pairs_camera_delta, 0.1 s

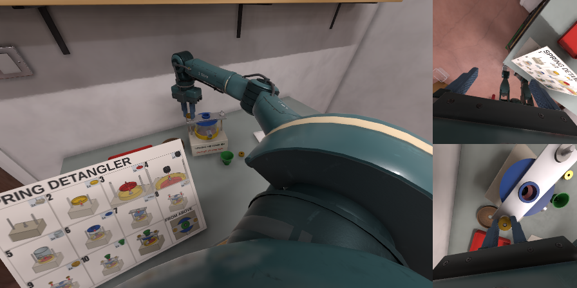R -116 -125 698, -1 75 66, 90 30 -33, 25. L -482 115 114, 0 75 66, 63 -52 58, 110. Base. Head -51 41. Camera 551, 0 -75 -66

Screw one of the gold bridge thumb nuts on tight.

R: position x=+0 y=+0 z=+0 rotation rx=-0.5 ry=+20.6 rz=+18.2 grip=-6 | L: position x=+0 y=+0 z=+0 | base forward=+0 left=+0 turn_left=+0.0 | head pan=+0.2 tilt=-0.1
